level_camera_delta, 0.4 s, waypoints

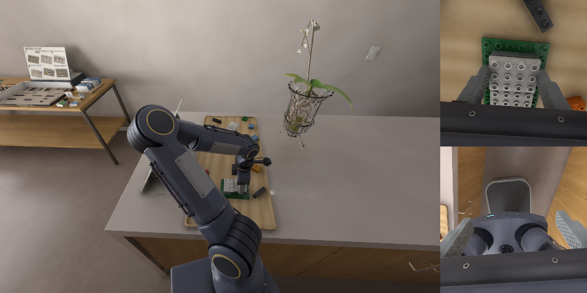R 404 232 -62, 0 100 0, 24 0 -97, 110. L 90 628 415, 0 100 0, -6 0 -100, 63. Base. Head 76 44. Camera 678, 0 70 72, 100 0 0

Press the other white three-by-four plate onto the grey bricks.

R500500499500500500500 L499507499500500500490 B500500500
